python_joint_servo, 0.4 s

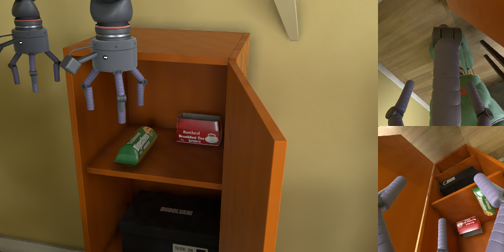R joints 30 -9 5 128 -23 48 -16, 293 -399 251, 0 0 -100, 0 100 0, 102. L joints -34 36 13 87 -20 57 46, 486 -95 228, 0 0 -100, 0 -100 0, 102. Torso joints 138. Camera -387 -696 521, 90 20 -38, 22 -97 1
right.servo_j([0.530, -0.166, 0.094, 2.233, -0.409, 0.839, -0.276])
right.gripper.move(0.102)
left.servo_j([-0.585, 0.629, 0.229, 1.515, -0.348, 0.994, 0.809])
left.gripper.move(0.102)
torso.move(0.138)

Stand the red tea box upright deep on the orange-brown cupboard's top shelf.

right.servo_j([0.535, -0.178, 0.128, 2.217, -0.409, 0.834, -0.279])
left.servo_j([-0.585, 0.623, 0.251, 1.503, -0.349, 0.993, 0.810])
torso.move(0.129)
